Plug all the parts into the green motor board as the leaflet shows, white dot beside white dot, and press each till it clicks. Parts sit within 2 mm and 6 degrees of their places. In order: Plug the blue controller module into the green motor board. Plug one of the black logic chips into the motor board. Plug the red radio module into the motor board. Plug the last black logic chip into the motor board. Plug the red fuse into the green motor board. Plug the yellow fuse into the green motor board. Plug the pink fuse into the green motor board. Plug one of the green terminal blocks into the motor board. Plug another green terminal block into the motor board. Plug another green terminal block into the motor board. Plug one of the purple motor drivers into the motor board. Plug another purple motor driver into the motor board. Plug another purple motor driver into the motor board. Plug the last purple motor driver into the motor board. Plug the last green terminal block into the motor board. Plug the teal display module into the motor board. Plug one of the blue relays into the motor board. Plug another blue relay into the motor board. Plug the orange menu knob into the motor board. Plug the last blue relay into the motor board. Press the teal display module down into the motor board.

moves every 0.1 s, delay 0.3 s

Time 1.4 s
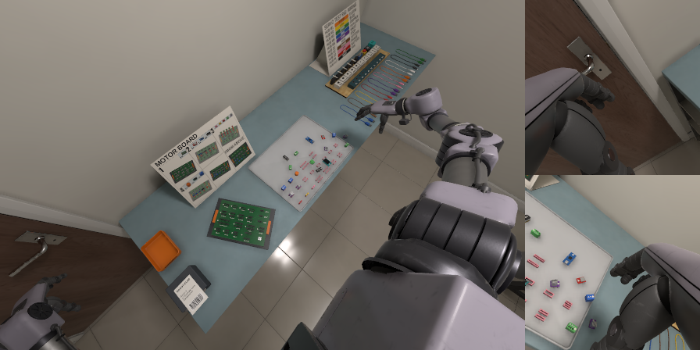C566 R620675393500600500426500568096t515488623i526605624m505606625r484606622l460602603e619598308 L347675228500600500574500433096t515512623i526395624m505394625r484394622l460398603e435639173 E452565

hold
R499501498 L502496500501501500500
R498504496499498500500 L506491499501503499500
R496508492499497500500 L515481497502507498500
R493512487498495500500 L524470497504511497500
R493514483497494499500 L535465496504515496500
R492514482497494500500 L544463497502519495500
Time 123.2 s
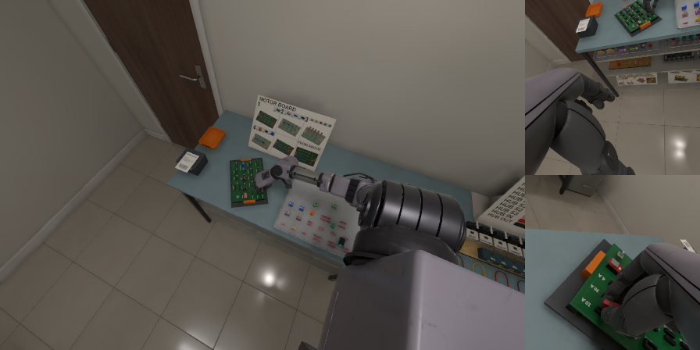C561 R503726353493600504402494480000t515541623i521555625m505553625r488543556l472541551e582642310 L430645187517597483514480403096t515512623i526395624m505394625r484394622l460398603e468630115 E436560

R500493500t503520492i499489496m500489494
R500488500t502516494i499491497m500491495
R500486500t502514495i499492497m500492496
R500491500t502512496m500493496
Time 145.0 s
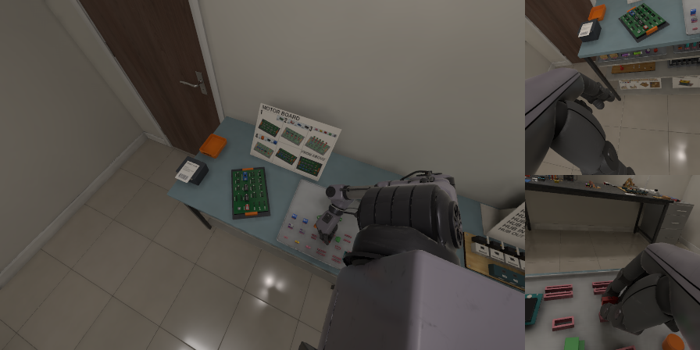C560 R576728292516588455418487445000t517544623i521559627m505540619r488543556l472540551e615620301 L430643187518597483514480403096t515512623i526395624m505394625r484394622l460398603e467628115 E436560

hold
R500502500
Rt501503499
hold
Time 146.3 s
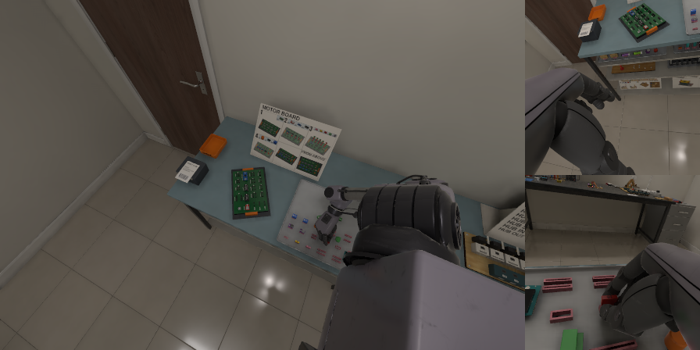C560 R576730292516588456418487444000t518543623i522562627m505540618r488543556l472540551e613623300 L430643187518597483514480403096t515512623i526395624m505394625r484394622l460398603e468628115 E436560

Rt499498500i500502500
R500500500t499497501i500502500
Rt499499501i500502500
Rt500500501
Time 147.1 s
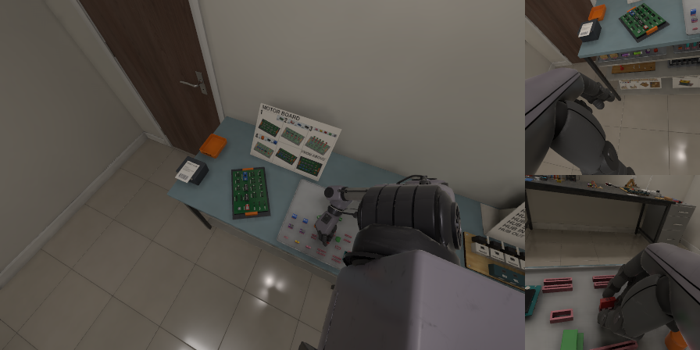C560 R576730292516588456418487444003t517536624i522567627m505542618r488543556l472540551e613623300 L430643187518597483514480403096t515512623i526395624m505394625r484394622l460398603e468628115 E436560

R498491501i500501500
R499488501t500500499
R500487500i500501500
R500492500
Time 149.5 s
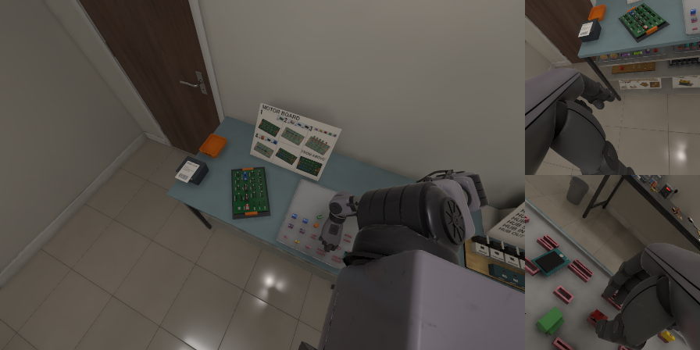C560 R576724289498600495471494405028t515526624i522569625m505568625r489540566l473538559e623611298 L430643187518597483514480403096t515512623i526395624m505394625r484394622l460398603e467628115 E436560

R500509500
R500511500m500496500
R500509500t500501500i500501500m500500501
Rt500504499i500499500m500498500r500500499l500500499
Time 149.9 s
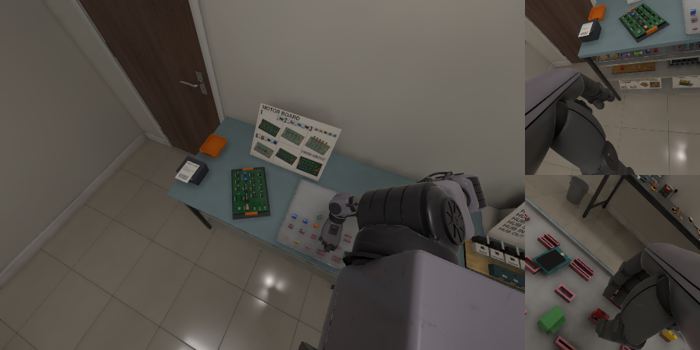C560 R576725290499600495471494405025t515527624i522568625m505567625r489540566l473538559e622612297 L430643187518597483514480403096t515512623i526395624m505394625r484394622l460398603e468628115 E436560

R500502500500499500500t500500501i500500501m500499500r500499500l500500501
R500501500t501500500i500501500r500499500l500500501
Rt500504499i500498499m500497499r500500499l500500499
Rt500499500i500497500m500499500r500501500l500500499
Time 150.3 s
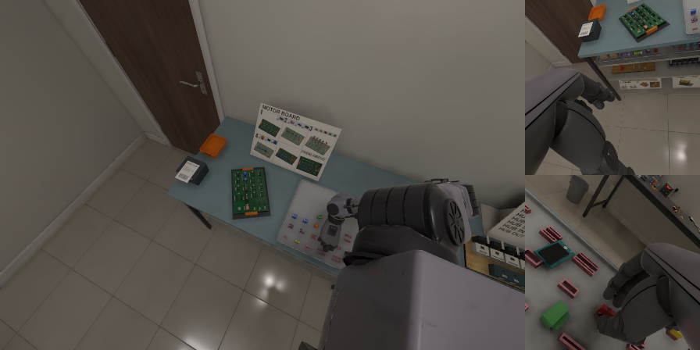C560 R576728290498600494471494405020t515530624i522566625m505565625r489540566l473538559e621616294 L430643187518597483514480403096t515512623i526395624m505394625r484394622l460398603e468628115 E436560

Rt500499500
Rr500500501l500500501
Rt500502500i500499500m500497500
Rt500504500i500496500m500495500
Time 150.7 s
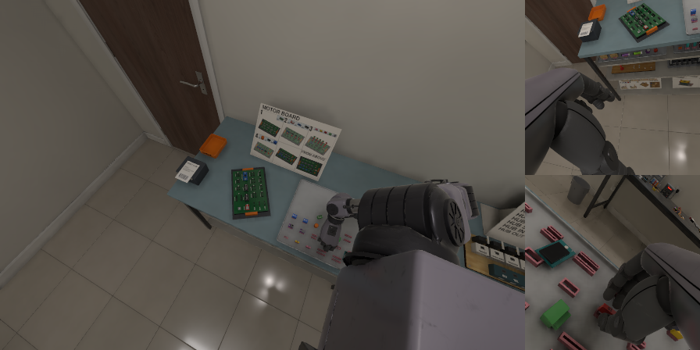C560 R576729290498600494471494404014t515534624i522564625m505562625r489540565l473538559e621617294 L430643187518597483514480403096t515512623i526395624m505394625r484394622l460398603e468628115 E436560

Ri499494500
Rt500504500m500495500
Rt500504500i499494500m500495500
Rt500504500i499494500m500495500
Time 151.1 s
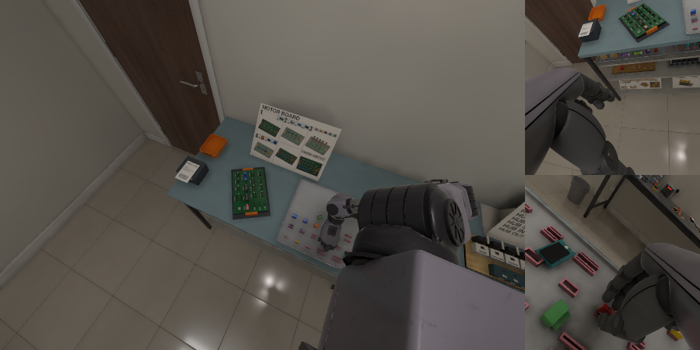C560 R576729290499600494471494404013t515533624i522562626m505560625r489540566l473538560e621617294 L430643187518597483514480403096t515512623i526395624m505394625r484394622l460398603e468628115 E436560

Rt500502500i499494499m500495500
Rt500504499i500498499m500499499r500500499l500500499
Rt501509497i500497498m500498498r500500497l500500498
Rt501512496m500498497l500500497
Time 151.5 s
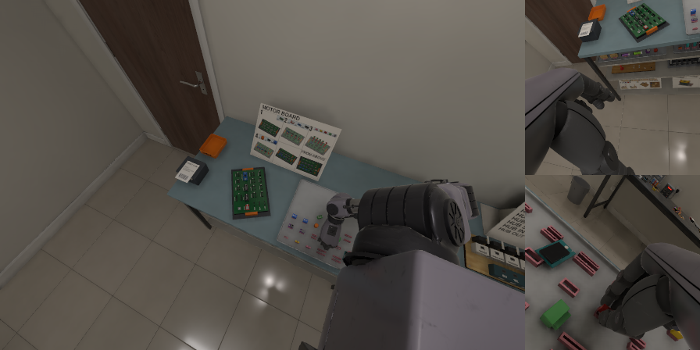C560 R576729290499600494471494404003t515536625i521555626m505554626r489540566l473538560e621617294 L430643187518597483514480403096t515512623i526395624m505394625r484394622l460398603e468628115 E436560

R500498500t501512496i500494498m500495498r500500497
R500495500t501510497r500500497l500500498
R500486501l500500498
R500475501r500500497l500500498
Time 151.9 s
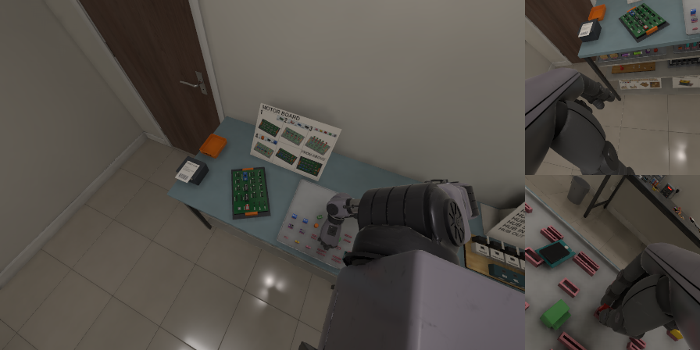C560 R576729290499600494471494404001t515538624i521555626m505554625r489540564l473538558e621616294 L430643187518597483514480403096t515512623i526395624m505394625r484394622l460398603e468628115 E436560

R496471503500502500500
R488473508500506500500r500501497l500501498
R473479517499512501500
R457486528499519501500
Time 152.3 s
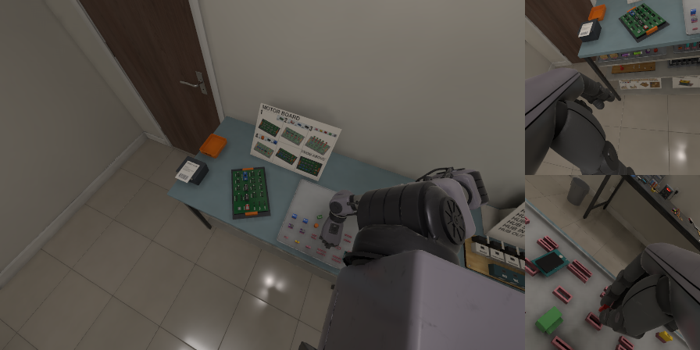C560 R576721290499600495471494404001t515538624i521554626m505553625r489540560l473538555e623610299 L430643187518597483514480403096t515512623i526395624m505394625r484394622l460398603e468628115 E436560

R445492536500525500500r500501498l500501498
R442497538500526500500
R439500539500527501500
R440501539500527501500
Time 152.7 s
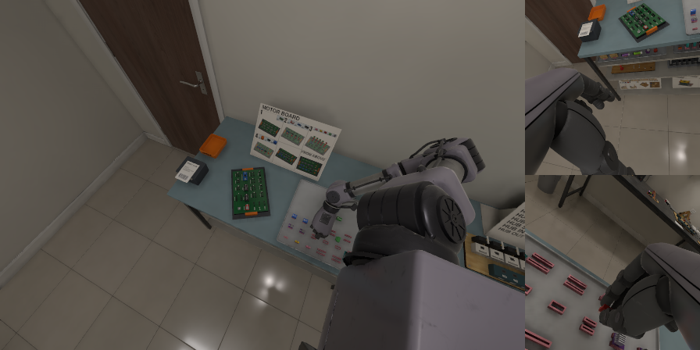C560 R562713299497600495452494413001t515538624i521554626m505553625r488541558l473539553e619600314 L430643187518597483514480403096t515512623i526395624m505394625r484394622l460398603e467628115 E436560

R440500539501528500500r500501499l500501499
R439500539501528500500
R439503539501527501500
R442506538501526501500
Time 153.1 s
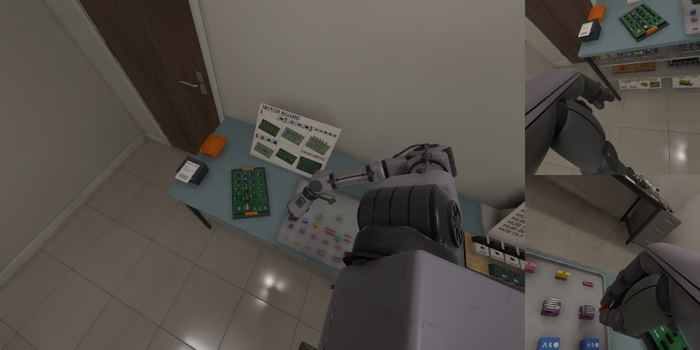C560 R537713315496600496422494438001t515538624i521554626m505553625r488542556l472539552e612608316 L430643187517597483514480403096t515512623i526395624m505394625r484394622l460398603e468628115 E436560

R450510532501523500500
R463514523501517500500
R480513512501509500500
R493508505
